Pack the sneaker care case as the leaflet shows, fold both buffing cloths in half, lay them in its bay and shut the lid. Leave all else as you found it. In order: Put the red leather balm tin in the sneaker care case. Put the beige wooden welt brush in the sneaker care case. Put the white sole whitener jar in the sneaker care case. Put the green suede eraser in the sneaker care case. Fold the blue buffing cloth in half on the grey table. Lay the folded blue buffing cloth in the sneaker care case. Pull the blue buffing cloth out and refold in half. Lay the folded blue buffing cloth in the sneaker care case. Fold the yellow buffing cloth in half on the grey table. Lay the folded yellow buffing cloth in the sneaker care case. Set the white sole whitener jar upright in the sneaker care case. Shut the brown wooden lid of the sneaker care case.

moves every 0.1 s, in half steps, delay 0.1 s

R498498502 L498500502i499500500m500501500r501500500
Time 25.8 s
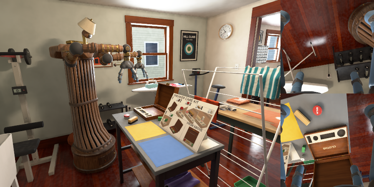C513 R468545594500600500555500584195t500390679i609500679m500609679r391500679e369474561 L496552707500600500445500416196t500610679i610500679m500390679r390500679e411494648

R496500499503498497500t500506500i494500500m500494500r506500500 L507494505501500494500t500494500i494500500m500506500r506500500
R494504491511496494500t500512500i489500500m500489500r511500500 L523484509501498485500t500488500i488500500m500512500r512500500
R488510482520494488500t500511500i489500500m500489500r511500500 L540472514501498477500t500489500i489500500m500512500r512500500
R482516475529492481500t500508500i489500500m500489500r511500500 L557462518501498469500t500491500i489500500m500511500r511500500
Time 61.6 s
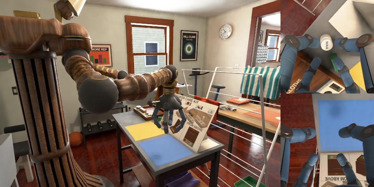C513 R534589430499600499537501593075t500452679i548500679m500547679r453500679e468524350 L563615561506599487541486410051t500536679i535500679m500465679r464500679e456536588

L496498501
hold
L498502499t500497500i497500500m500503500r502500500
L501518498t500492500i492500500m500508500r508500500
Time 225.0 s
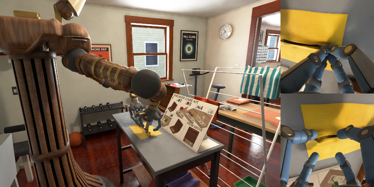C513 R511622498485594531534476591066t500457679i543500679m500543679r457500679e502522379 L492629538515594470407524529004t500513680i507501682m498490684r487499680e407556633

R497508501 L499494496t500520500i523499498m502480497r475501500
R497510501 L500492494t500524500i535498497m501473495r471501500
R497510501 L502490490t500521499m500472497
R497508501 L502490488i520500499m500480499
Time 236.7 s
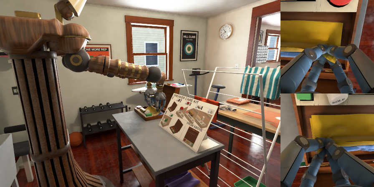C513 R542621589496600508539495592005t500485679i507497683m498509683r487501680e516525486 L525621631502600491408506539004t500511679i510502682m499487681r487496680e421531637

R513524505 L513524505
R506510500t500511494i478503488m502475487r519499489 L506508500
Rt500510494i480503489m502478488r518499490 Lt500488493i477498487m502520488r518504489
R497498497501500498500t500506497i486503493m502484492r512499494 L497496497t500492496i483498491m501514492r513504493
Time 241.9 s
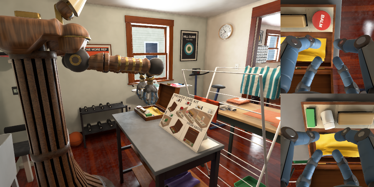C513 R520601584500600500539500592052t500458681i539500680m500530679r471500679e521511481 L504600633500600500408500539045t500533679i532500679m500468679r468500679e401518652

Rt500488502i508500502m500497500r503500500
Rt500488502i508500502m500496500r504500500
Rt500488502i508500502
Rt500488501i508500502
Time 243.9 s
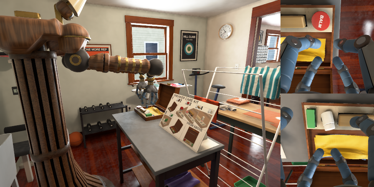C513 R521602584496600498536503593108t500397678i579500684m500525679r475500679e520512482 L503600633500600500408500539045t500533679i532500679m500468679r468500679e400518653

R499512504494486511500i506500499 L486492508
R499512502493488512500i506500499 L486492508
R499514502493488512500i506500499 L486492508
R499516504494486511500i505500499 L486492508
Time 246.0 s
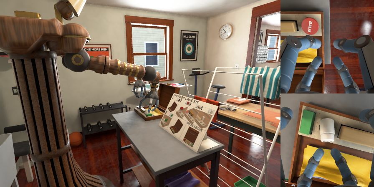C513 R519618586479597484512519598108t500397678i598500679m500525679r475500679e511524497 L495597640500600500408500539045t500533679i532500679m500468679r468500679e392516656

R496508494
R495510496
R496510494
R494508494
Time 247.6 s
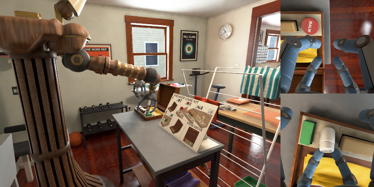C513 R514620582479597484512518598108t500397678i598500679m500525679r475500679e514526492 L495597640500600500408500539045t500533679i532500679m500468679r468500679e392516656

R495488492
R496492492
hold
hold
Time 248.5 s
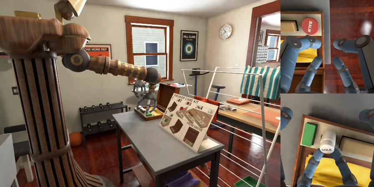C513 R513618581479597484513519597108t500397678i597500679m500525679r475500679e514525491 L495597640500600500408500539045t500533679i532500679m500468679r468500679e392516656

R498494495496514505500
R498494495498514506500
R498494493497516508500
R498494493497516508500
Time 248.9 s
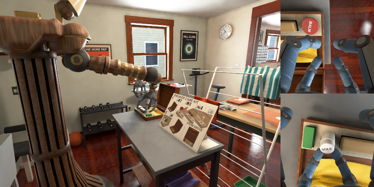C513 R513618581473595485523522595109t500397678i597500679m500525679r475500679e514525491 L495597640500600500408500539045t500533679i532500679m500468679r468500679e392516656

R498494495498514506500
R498496495499512504500
R498496495499508502500
R498496495499506502500
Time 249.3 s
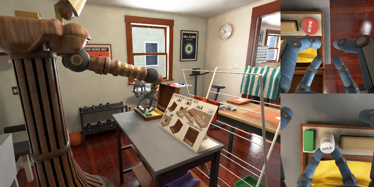C513 R513617580468594486532525591109t500397678i597500679m500525679r475500679e515526489 L495597640500600500408500539045t500533679i532500679m500468679r468500679e392516656

hold
hold
Rt500508502i495500501
Rt500510502i494500501
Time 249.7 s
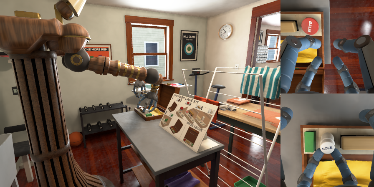C513 R512617580467593486534525591108t500397678i597500679m500525679r475500679e515527489 L495597640500600500408500539045t500533679i532500679m500468679r468500679e392516656

Rt500510502i494500501
Rt500510502i495500501
Rt500509502i496500501
Rt500508501i496500501
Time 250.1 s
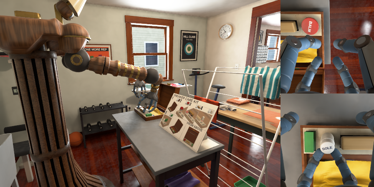C513 R512617580467593486533525591093t500412682i590500680m500525679r475500679e515527489 L495597640500600500408500539045t500533679i532500679m500468679r468500679e392516656

Rt500508501i497500501
Rt500507501i497500501
Rt500506501i496500501
Rt500506501i496500501
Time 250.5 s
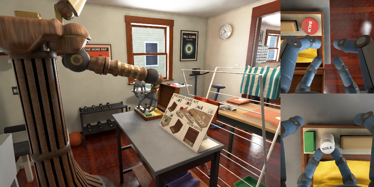C513 R512617580467593486533525591084t500421683i586500681m500525679r475500679e515527489 L495597640500600500408500539045t500533679i532500679m500468679r468500679e392516656

Rt500506501i496500501
Rt500506501i496500501
Rt500506501i496500501
Rt500506501i496500501
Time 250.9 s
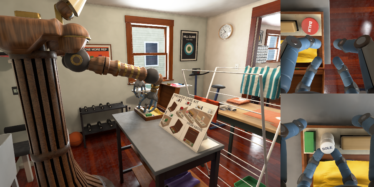C513 R512617580467593486533525591078t500428684i582500682m500525679r475500679e515527489 L495597640500600500408500539045t500533679i532500679m500468679r468500679e392516656

Rt500506501i496500501
Rt500507501i496500501
Rt500507500i496500501
Rt500508500i495500501
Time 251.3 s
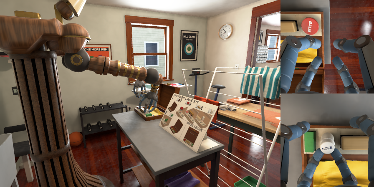C513 R512617580467593486533525591069t500436685i577500683m500525679r475500679e515527489 L495597640500600500408500539045t500533679i532500679m500468679r468500679e392516656

Rt500508500i495500501
Rt500507500i495500500
Rt500507500i495500500
Rt500507499i495500500
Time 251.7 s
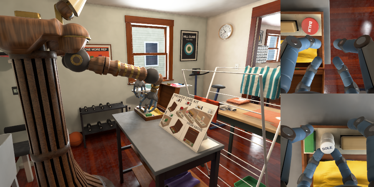C513 R512617580467593486533525591060t500446685i572500684m500525679r475500679e515527489 L495597640500600500408500539045t500533679i532500679m500468679r468500679e392516656

Rt500507500
Rt500507500i496500501
Rt500506500i496500501
Rt500508499i496500501
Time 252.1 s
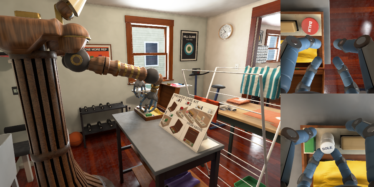C513 R512617580467593486533525591051t500455685i567500685m500525679r475500679e515527489 L495597640500600500408500539045t500533679i532500679m500468679r468500679e392516656

Rt500508498i495500500
Rt500508498i494500500
Rt500507499i494500500
Rt500506499i495500500
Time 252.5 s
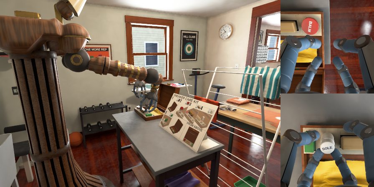C513 R512617580467593486533525591040t500465683i560500685m500525679r475500679e515527489 L495597640500600500408500539045t500533679i532500679m500468679r468500679e392516656

Rt500506499i495500500
Rt500507498i495500500
Rt500507498i495500500
Rt500507498i495500500
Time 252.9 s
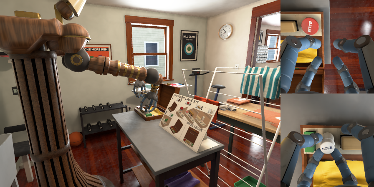C513 R512617580467593486533525591032t500474681i554500685m500525679r475500679e515527489 L495597640500600500408500539045t500533679i532500679m500468679r468500679e392516656

Rt500506498i495500500
Rt500507498i495500500
Rt500507497i495500499m500497499
Rt500508497i494500499m500495498
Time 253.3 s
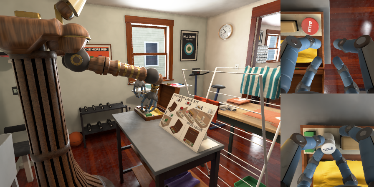C513 R512617580467593486533525591029t500479680i549500685m500528680r475500679e515527489 L495597640500600500408500539045t500533679i532500679m500468679r468500679e392516656

Rt500507497i495500499
R499498497t500507497i496500500m499494498
Rt500505497i496500500m499494498
hold
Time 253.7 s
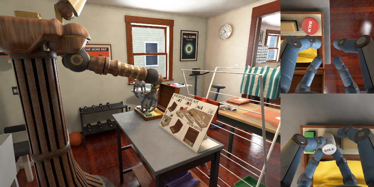C513 R512617580467593486533525591028t500482679i543500684m500529681r475500679e515527489 L495597640500600500408500539045t500533679i532500679m500468679r468500679e392516656

hold
hold
hold
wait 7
Rt500499501i480500495m501495498r506500500
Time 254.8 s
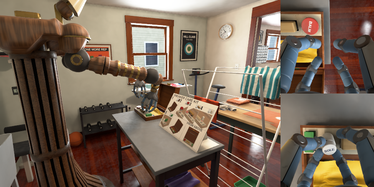C513 R512617580467593486533525591028t500482678i541500684m499529681r475500679e515527489 L495597640500600500408500539045t500533679i532500679m500468679r468500679e392516656

Ri474500495r512500500
Rt500499500i475500495r506500500
Rt500504498i494500496m499491497r503500497
Rt500508495i494500493m499487494r509500492
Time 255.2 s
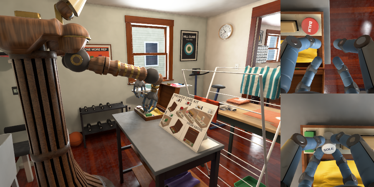C513 R512616580467593486533525591029t500479679i523500682m500528681r477500682e515527489 L495597640500600500408500539045t500533679i532500679m500468679r468500679e392516656

Rt500508496i495500494
Rt500507497
Rt500506497i495501498m499489495
Ri496501498
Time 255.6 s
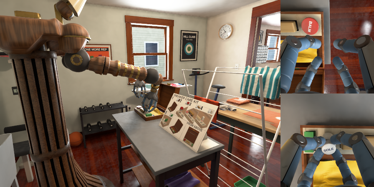C513 R512617580467593486533525591027t500481679i524499679m500527680r477500679e515527489 L495597640500600500408500539045t500533679i532500679m500468679r468500679e392516656

hold
hold
R497494497501500498500
R495490496502500494500t500507497m498488495r510500495
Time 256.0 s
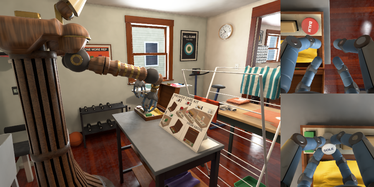C513 R512616580467594486534525591027t500481678i524499679m500527680r477500679e515526489 L495597640500600500408500539045t500533679i532500679m500468679r468500679e392516656

R494484494506500489500
R495482492510500484500m498487494
R495484490512500479500t500508496i495500498r511500495e518478468
R493488491515500476500e518476462
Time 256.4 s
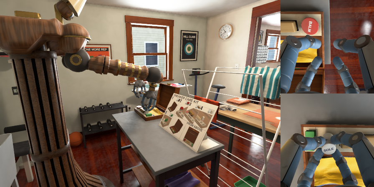C513 R512614579479597492536515592027t500481679i524499679m500527680r477499679e518523482 L495597640500600500408500539045t500533679i532500679m500468679r468500679e392517656

R491490490516500474500r511500494
R491496490515500476500m498486494r512500494
R493498491511500481500
R494500494509500486500
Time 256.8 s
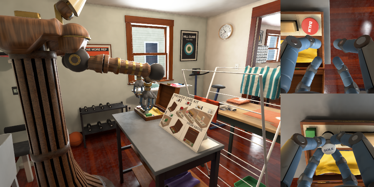C513 R511613578497600503537498593027t500481679i524499679m500527680r477499679e522519474 L495597640500600500408500539045t500533679i532500679m500468679r468500679e392516656

hold
Rt500509495i494500497m498485493r513500493
hold
hold
